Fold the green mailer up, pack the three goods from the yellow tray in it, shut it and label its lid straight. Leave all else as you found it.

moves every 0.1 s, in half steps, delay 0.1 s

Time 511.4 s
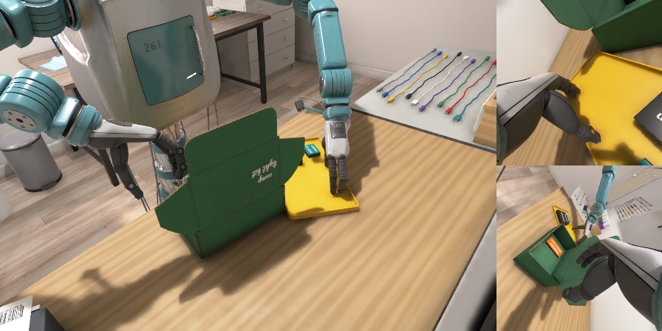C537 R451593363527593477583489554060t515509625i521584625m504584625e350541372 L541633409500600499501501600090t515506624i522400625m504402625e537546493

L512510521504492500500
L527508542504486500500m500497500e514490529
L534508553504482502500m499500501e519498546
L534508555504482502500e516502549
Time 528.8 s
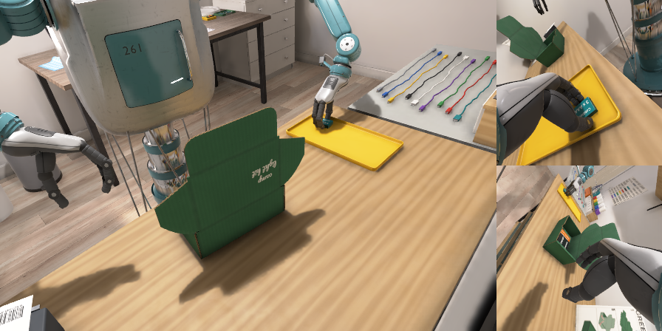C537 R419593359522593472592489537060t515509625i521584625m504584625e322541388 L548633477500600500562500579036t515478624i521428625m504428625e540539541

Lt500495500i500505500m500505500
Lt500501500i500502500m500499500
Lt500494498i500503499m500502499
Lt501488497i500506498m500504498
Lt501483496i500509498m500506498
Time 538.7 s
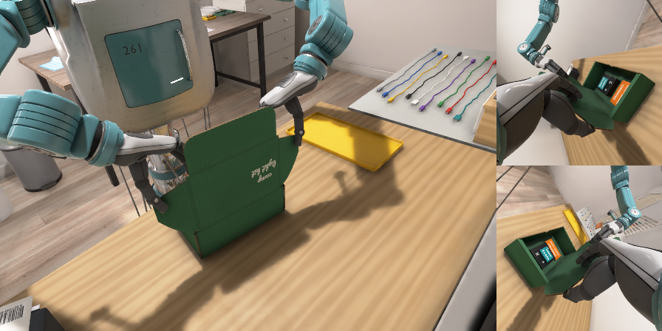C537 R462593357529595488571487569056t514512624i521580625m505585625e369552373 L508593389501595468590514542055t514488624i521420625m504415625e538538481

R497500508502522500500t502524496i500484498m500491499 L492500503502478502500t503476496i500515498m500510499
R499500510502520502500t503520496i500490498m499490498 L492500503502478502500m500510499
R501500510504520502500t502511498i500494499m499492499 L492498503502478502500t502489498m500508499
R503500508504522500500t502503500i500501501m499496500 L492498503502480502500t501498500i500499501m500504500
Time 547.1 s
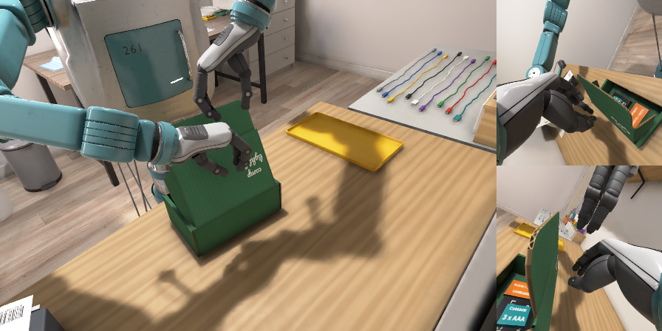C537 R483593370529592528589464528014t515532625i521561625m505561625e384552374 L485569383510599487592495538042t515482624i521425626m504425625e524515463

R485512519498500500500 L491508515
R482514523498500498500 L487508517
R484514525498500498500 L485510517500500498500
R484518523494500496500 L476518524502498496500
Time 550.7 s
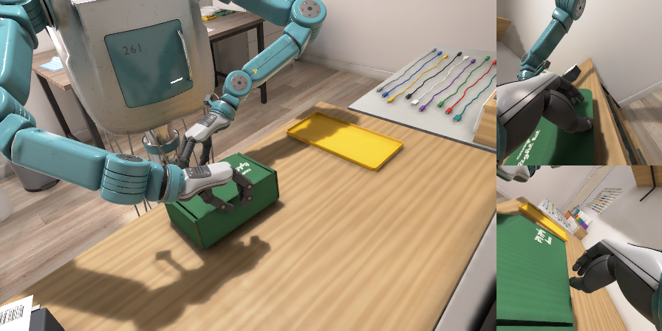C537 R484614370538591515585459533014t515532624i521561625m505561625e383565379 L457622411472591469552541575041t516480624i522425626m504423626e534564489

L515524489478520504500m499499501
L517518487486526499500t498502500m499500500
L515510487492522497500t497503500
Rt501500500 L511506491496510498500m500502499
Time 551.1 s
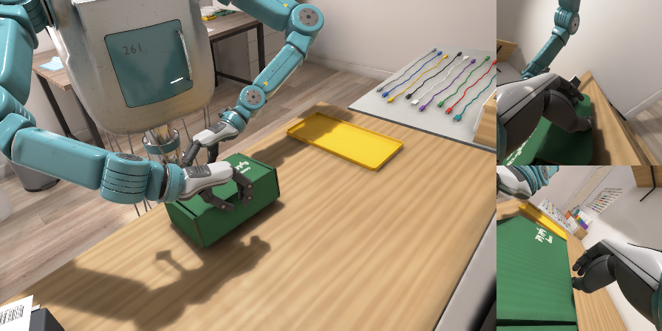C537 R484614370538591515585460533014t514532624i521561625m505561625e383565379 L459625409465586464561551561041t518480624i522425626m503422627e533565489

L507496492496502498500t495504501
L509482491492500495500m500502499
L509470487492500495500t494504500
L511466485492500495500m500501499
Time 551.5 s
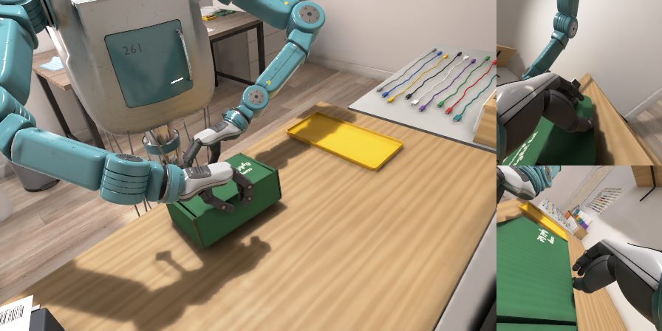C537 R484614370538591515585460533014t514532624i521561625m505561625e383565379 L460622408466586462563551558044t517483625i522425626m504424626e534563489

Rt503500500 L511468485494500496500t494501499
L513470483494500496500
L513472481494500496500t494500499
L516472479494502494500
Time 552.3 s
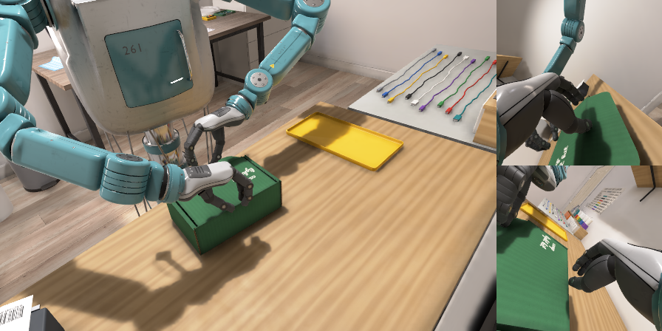C537 R484614370538591515585459533013t515533625i521561625m505561625e383564379 L465611401471584454565552555043t511483624i522425626m504425625e537555487

L503488486495478492500t501500500
L494500498501474492500t502500500
L490504503506472494500t503500500
Rt502499500 L488506505506470496500t503500500e486530501
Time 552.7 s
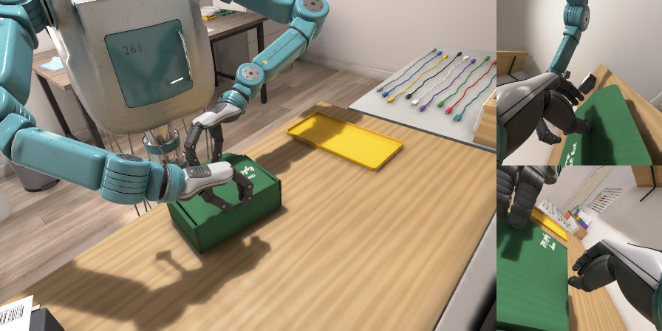C537 R484614370538591515585460533013t516533625i521561625m505561625e383565379 L465610400484585451557549566042t512482624i522425626m504424625e535561489

L487520507498474502500t503500500
L487538511485480507500t503500500
Rt501498500 L491536511486488505500
L498526506494494502500
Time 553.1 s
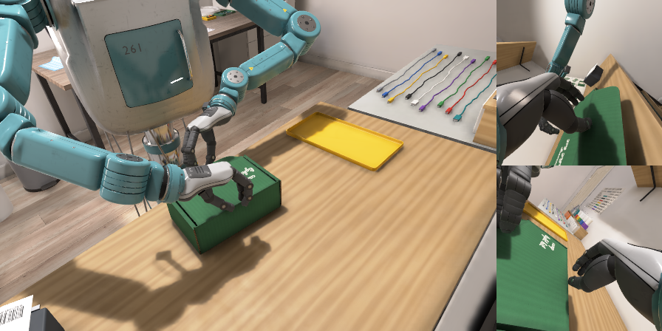C537 R484614370538591514585460533014t515532625i521561625m505561625e383564379 L463614402490582444545554571036t513476623i522425626m504424625e530574496

Lt504507502
Lt504509503
Rt502499500 Lt505511503
R500502498 L498512502504500496500t505512503
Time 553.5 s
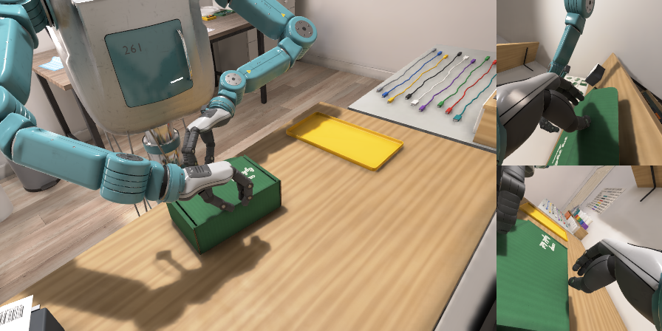C537 R484614370538591514585460533014t515532624i521561625m505561625e383565379 L463614402491582443545555571035t513475623i522425626m504424625e529575496

R500504498 L491510509511500491500t506513502
R500504498 L489514515519502485500t504514501
R500504500 L487520517525502482500t502512500
R500504500 L485524519526502480500
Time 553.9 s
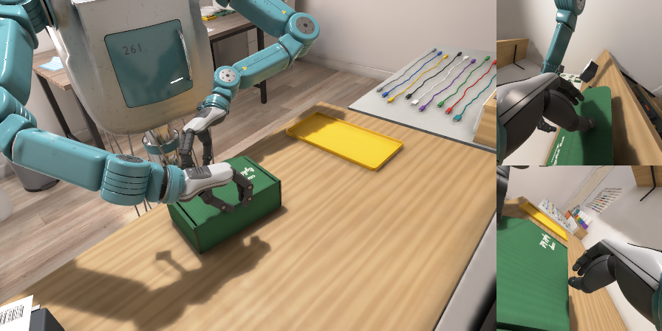C537 R484615370538591515585459533013t516533624i521561625m505561625e383565379 L460617405499589454550540577045t519485625i522425626m504424625e530570489

L485524519521500482500t499505500
L485524519511496487500t498502500e488502475
L485524519498494494500t498500500
L489526513482496501500t498498500
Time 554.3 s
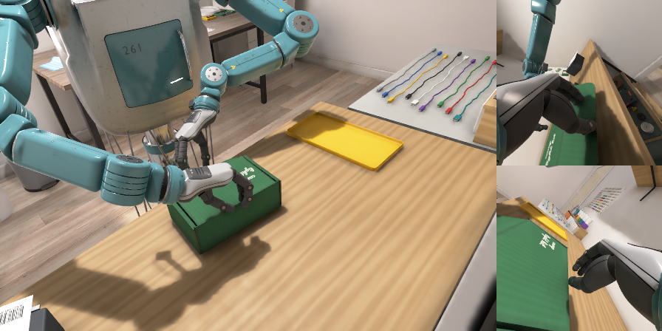C537 R484615370538591515585459533013t516533624i521561625m505561625e383565379 L457622410509592461551529581049t517489625i522425626m504424625e528570484

Rt501497501 L498526504470500504500t499496499i499503499m501501500
Rt500497501 L504526500464504503500t499486498i499508498m501503500
L508524497464506503500t500477496i499513497m501507499
L508520497474504502500t501479496
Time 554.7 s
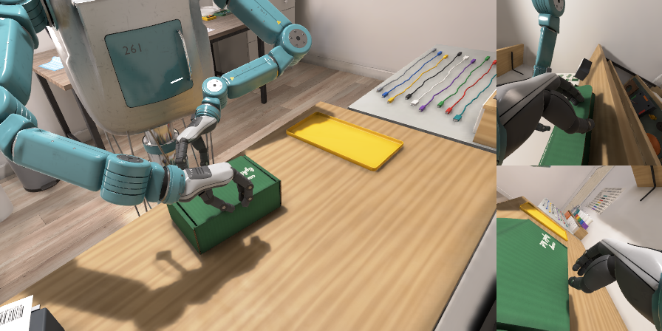C537 R484615370538591515585459533013t515533624i521561625m505561625e383565379 L457625409506580440552549570034t517478624i521433624m504426624e524581497

Lt500489498i500503500m500504500
Rt501497501 Lt499499500i500496501m500501501
Lt498505502i500499501m500504501
L504504496t498508502i500493501m499497501
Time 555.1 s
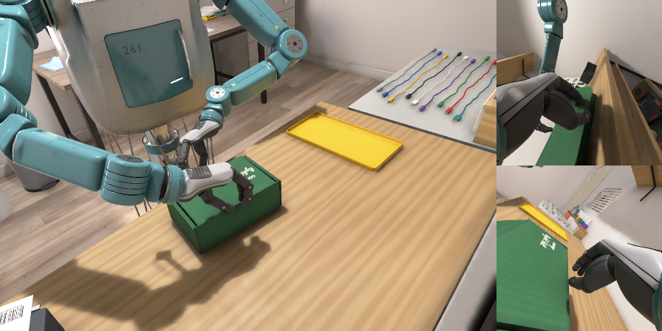C537 R484615370538591515585459533013t515533624i521561625m505561625e383565379 L457626409505577436552553567021t518468622i520435624m505430624e523584500

L504504496502496500500t498509502i501493501
L500502498506488502500t498508501
L498498500512480503500i500496500m500497501e489504481
L496496500514476503500t499506501i500496501m500496502
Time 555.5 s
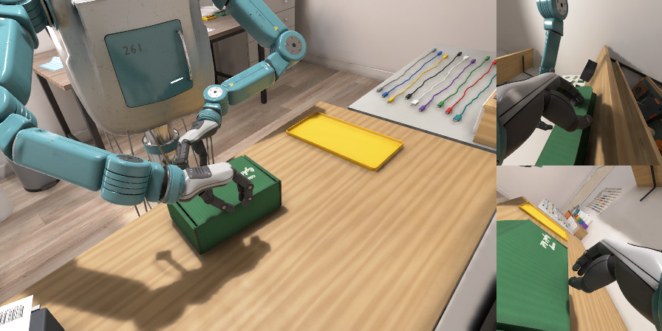C537 R484615370538591515585459533013t515533624i521561625m505561625e383565379 L457626410509579440546551573035t516477624i521428625m504427624e522584499

Rt502496501 L496496500514476505500
L494498502514476505500m500496502
L496498502512480505500
hold
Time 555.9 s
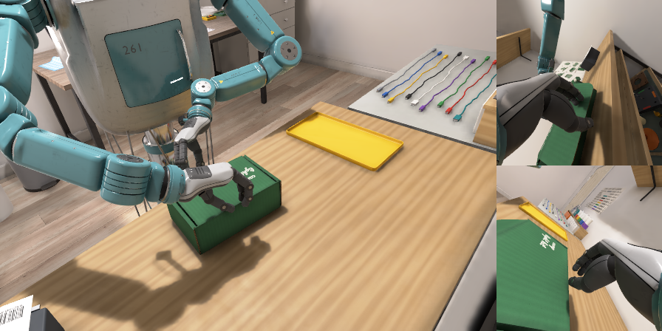C537 R484615370538591515585459533014t515533624i521561625m505561625e383565379 L456625411515585449531545584042t515482625i521424626m504424625e517587496

L502504498498500500500
L506508498488514497500m499498501
L510512497480524495500
L514514495478528494500e524486526
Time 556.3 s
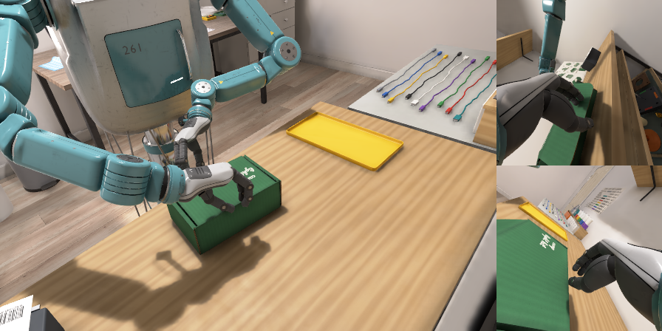C537 R484615370538591515585459533014t515532624i521561625m505561625e383565379 L456626411512580442538550577042t515482625i521424626m504425625e519587499

L512514497480524495500e518490521
L508510497490514497500m500497501e509494513
hold
hold
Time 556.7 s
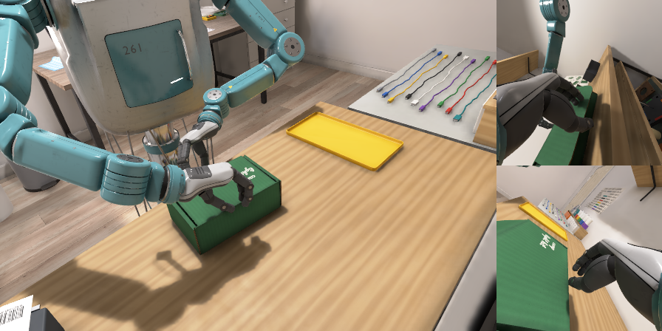C537 R484615370538591514585459533014t515532624i521561625m505561625e383565379 L457627410507575434548556568043t515482625i521425626m504424625e521585502

hold
L505506492490506499500
L507510492482512501500
Rt502496501 L508510495488516497500
L510506495500520494500
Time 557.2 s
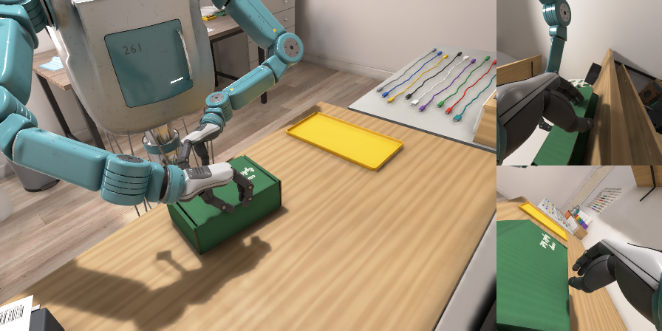C537 R484615370538591514585459533014t515532624i521561625m505561625e383565379 L457628410503569428551561560042t515482625i521425626m504425625e521587506

L511502493507522492500
L511502493507520492500
L508504495504512494500
L506502496
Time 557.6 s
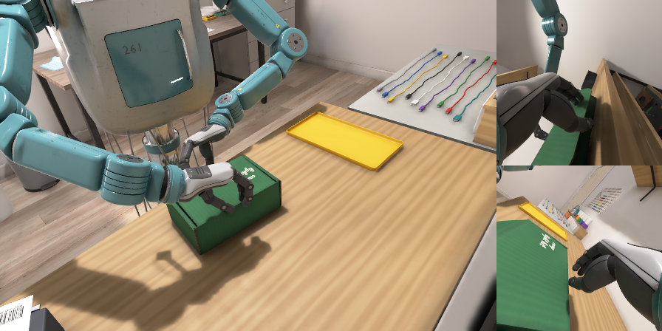C537 R484614370538591514585459533014t515532624i521561625m505561625e383565379 L458627409496570429562557553043t515482625i521425626m504424625e525582504

L506492494502504498500
L509480491500506496500m500499500
L509472489498506496500
Rt503496501 L509468489496506498500m500501500
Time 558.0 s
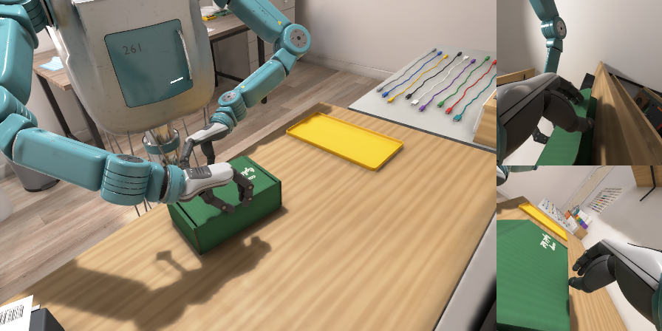C537 R484614369538591514585459533014t514532624i521561625m505561625e383565379 L459625409495571430565556552044t518483625i521425626m504423626e527579502

Rt504496501 L511468487496504498500t496498499
L511468485496502498500m500501500
Rt505496501 L513470483496500500500t495497499m500501500
Rt506496501 L513472481496500500500e513480487
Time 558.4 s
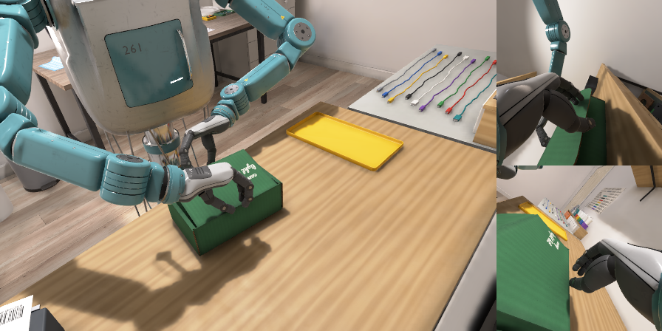C537 R484614369538591514585459533014t513532624i521561625m505561625e383565379 L460618407494569428566556549045t518484624i521425626m504424625e530576501

L515472481t495496499m500501500
Rt507496501 L516474479498500500500t495496499m500502500
L516476477t494496500
Rt508496501 L518478475498500500500t494496499
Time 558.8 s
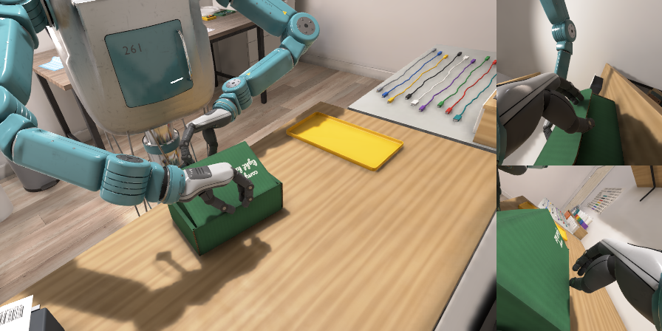C537 R484614369538591514585459533014t513532624i521561625m505561625e383565379 L462613404494568427566558548044t516483624i521425626m504423625e532572498

L522484474498502500500m500503500
Rt509496500 L522492474498506502500t495495499
L518500479t495494499m500504500
Rt509496501
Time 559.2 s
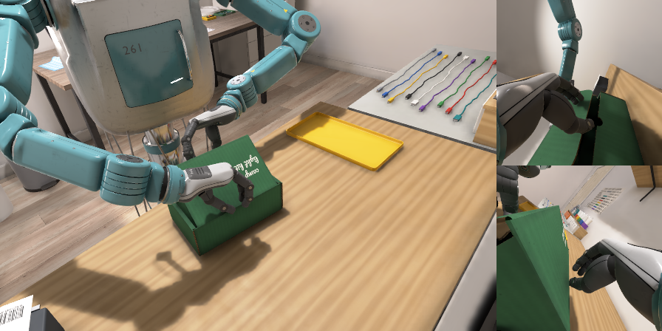C537 R484614369538591514585459533014t513532624i521561625m505561625e383565379 L465609400490565425566561544045t515483624i521425626m504422625e532573499

Lm500505501
Rt509497501 Lt497494500m500506501
Rt510497501 Lt498495500
Lt499495500m499507500
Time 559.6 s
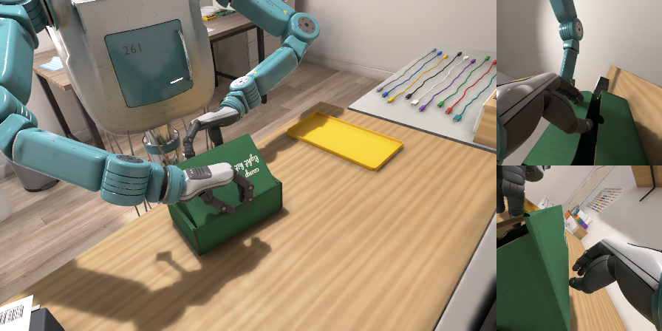C537 R484614369538591514585459533014t514532624i521561625m505561625e383565379 L466609400490565425566561544043t513482624i521425626m505423626e531573499

hold
L506502496502500498500t500496500
Lm500505499
Lt501499500
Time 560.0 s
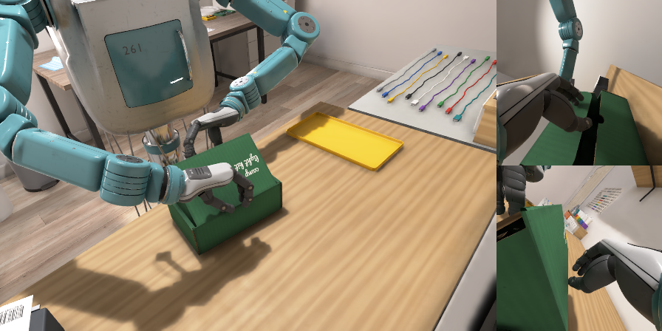C537 R484614369538591514585459533014t517532624i521561625m505561625e383565379 L466609399490566425567560544038t513478625i521425626m504426626e532572499

Rt507496501 Lm500503499
Rt506496501 Lt501501500m500502499
Lt501503500
Rt505496501 Lm499501499
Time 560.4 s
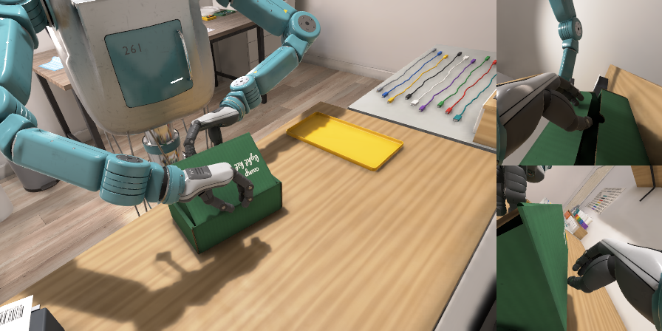C537 R484614369538591514585459533014t517532624i521561625m505561625e383565379 L466609399490566426567560544038t514479625i521425626m505427625e532572498

L502496498506492502500t501503500
Rt504496501 L500492500516482505500m499500500
L502494498514484503500
Rt503496501 L504500498m499499500
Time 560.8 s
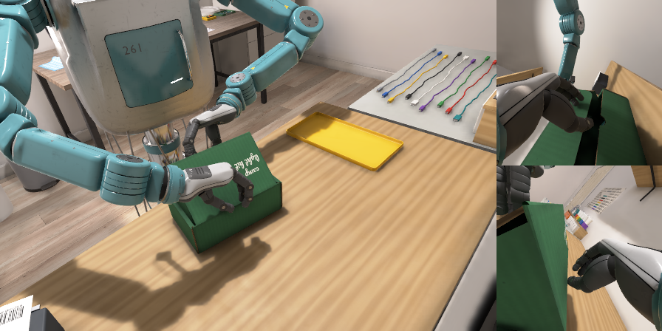C537 R484614369538591514585459533014t517532624i521561625m505561625e383565379 L466608400495571430561558554041t515482625i521425626m504427625e534567494

hold
R500500500500500500500t502496501 L500500500500500500500
Lm500500501
Rt501496501 Lm500499501
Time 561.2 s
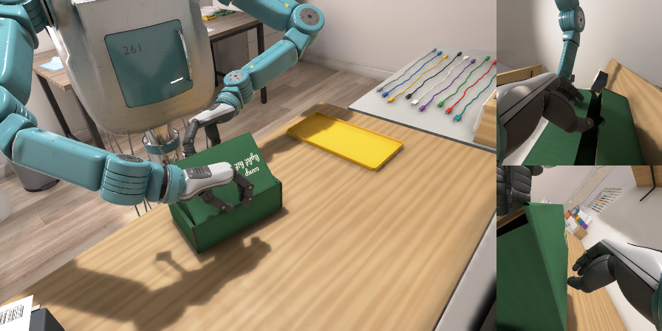C537 R484614369538591514585459533015t518532625i521561625m505561625e383565379 L465608400495571430561558554041t515482625i521425626m504426624e534567494

R500502500t501497501
Rt500497501
Lm500498501
R500504500t500498501 L504502496502498500500
R498506502t499498500 L508502495506494500500
R495490512504502502500 L504498494514488503500m500498501
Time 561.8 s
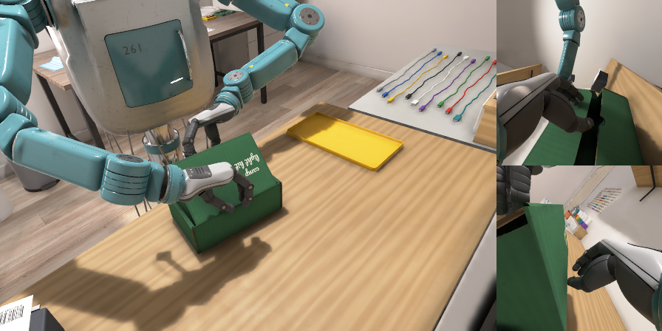C537 R484614369538591514585459533014t516532625i521561625m505561625e383565379 L466609400496572431560557556042t515482625i521425626m504425625e534566493

R490468523506504504500t500498500 L502494496524482506500
R484454533504504502500 L500490498530480506500
R475454538 L498490500534482506500
R473458540t503499500 L498494500524490506500
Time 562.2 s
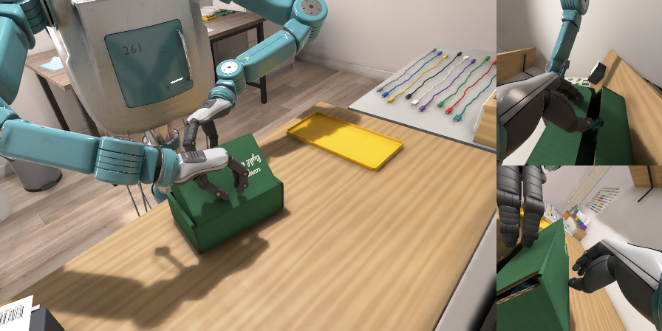C537 R480606376537592515587460530015t514531625i521561625m505561625e375560376 L465607400500584446549547574042t515482625i521425626m504424626e535557484

R473462540500500498500t503500500e457468487 L500498498510496503500
R480480533498500498500 L502506500500500502500
R489500519498500498500 L502514504494504502500
R493512512t503499501 L500520504492506503500
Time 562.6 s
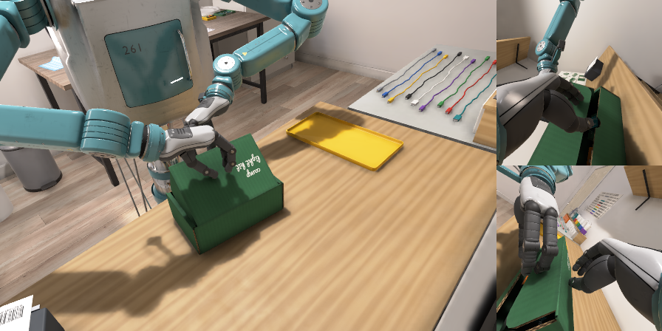C537 R476602382538591514586459531014t514532624i521561625m505561625e368555374 L465609401499586449548545575042t515482625i521425626m505425626e535557484

R495516510 L500522504493506508500m499499500
R495516508t504499501 L500520504495504510500
R495516508 L500520504495502510500e497524520
R495516508 L500522502495502510500e494528522
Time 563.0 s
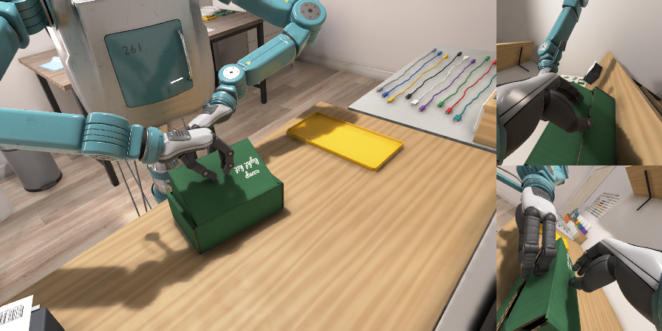C537 R475604383538591514586459531013t514533625i521561625m505561625e367557375 L464613402492584446548551572041t515482625i521425626m504426625e534563489

R497518508 L500522502493502508500
R498514506t504498500 L502514502494500504500m499496501
hold
hold
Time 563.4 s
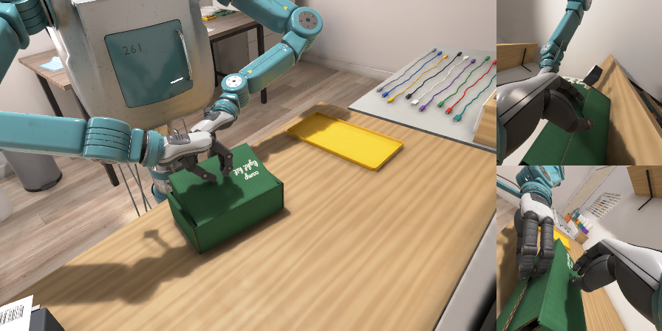C537 R474606384538591514586459531013t515534624i521561625m505561625e367558375 L463617403489582443547555570042t515482625i521425626m504426625e533569493

Lm499496501
R502504500t504497501
R504506498t504496501 L495494512
R504508496500498500500 L484488531
R502512498 L483478543m500500499
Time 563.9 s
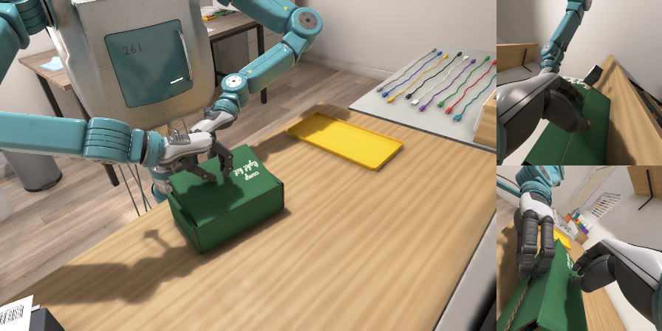C537 R475607384538591514586459531014t518532624i521561625m505561625e367559375 L463616405489582443546555570043t515482625i521425626m503422626e533569495

R500520502t499497500 L491468541m501502500
R498526502 L497462538m501502500
R498526502t498498500 L499460536e519472517
R500526500t497498501 L500472524
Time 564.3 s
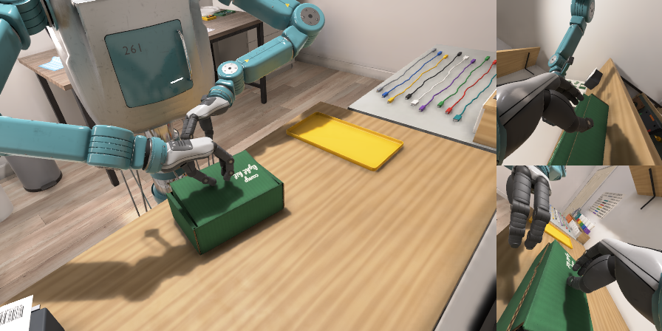C537 R475611384538591514586459531014t519532624i521561625m505561625e368562377 L461609414489581443546555570043t515482625i521425626m504424626e536565499

R500526500t497498501
R500518500t496498501
L502500498
R502508500t496497501
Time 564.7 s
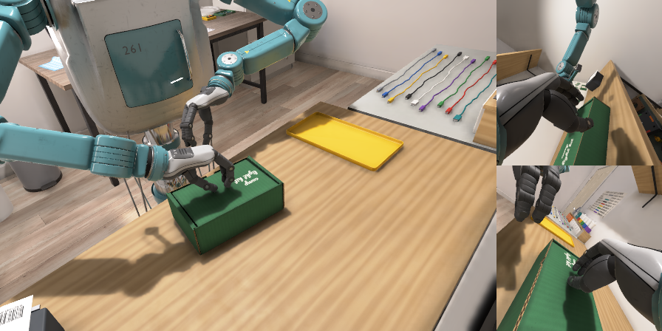C537 R474614385538591514586459531013t517533624i521561625m505561625e368563377 L461606416489581443546555569042t515482625i521425626m504424626e537564500

Rt496496501
Rt495496501
hold
Rt494495501
R502508498 L500502498
hold
Rt494494500
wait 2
R484464497498504498500t494488501i500505500m500505500 L502476494502500500500t500499500i500502500m500501500
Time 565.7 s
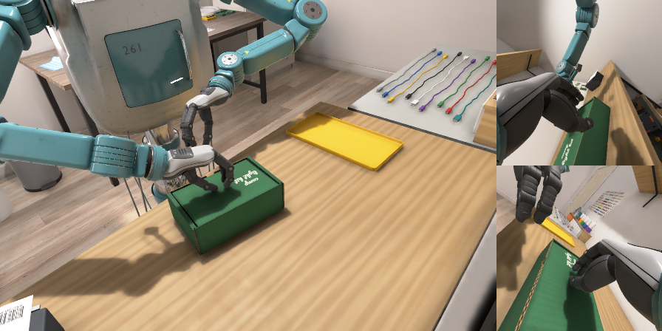C537 R474614385538591514586459531012t516534624i521561625m505561625e368563377 L461606416489581443546555569042t515482625i521425626m504424626e537564499

R461426491498510496500t493483501i500508500m500508500e443444482 L505454488504502498500t501493499i500506499m500503499
R434428475499522490500t500491500e408442491 L514460471510502497500t500498500i500503500
R411460459499534484500t504499500e387460512 L521484453518502495500t500494499i500505499m500503499
R401480451497540482500t505504500 L526498442523504494500t501488498i500508498m500505499
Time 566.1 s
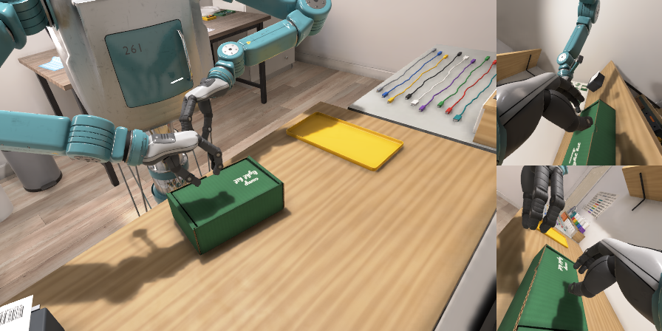C537 R464603381544590508587456522033t511520624i521569625m505568625e350553376 L463600412490585448548550572035t515478624i521429625m504427625e539553492

R400488448497544482500 L529500440523504494500t500501500i500499500m500501500
R400490448497544480500 L528502442522504496500t500504501
R400490448497544480500 L528502444524504496500t499507501
R400492446497544480500 L528502442525504494500
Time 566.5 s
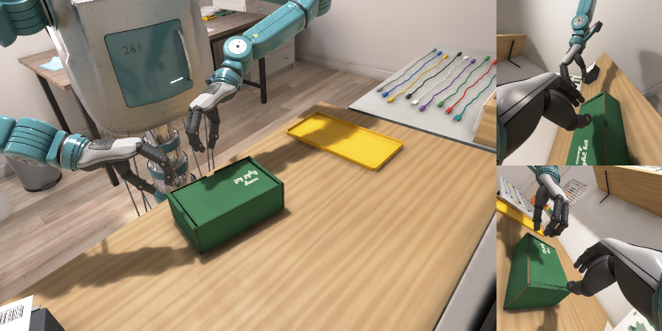C537 R443599369556582490582443495030t515524625i521569625m505569625e328546385 L469601400491592463552536578033t515477624i521429625m504428625e537536478

R402492445495544482500 L528504442523504494500
R404492447495544482500 L526504442523504494500
R406492449497542482500 L526504444523504494500
R423494458497534484500 L523500454518502495500
